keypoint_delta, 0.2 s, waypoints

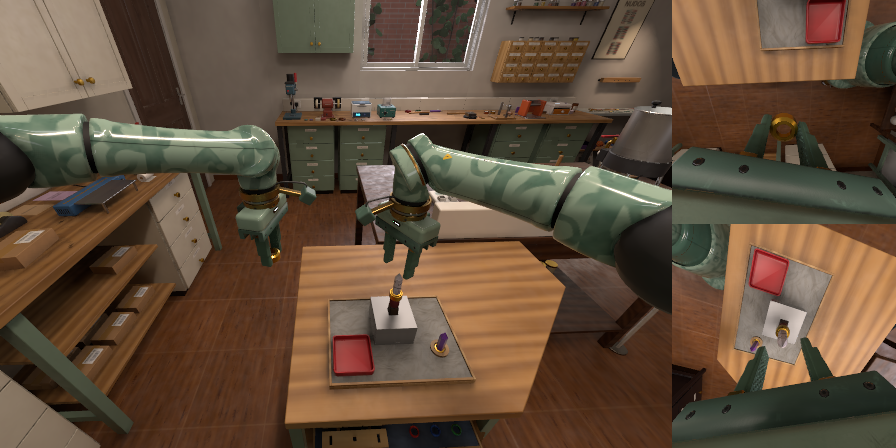R 126 360 394, 0 100 -1, -54 1 84, 46. L -133 351 417, 1 100 -1, -23 -1 -97, 35. Base. Camera 578, 0 56 83, 100 0 0

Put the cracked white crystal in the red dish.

R500503500501500502501499502 L501500501507500534491500465 B500500500
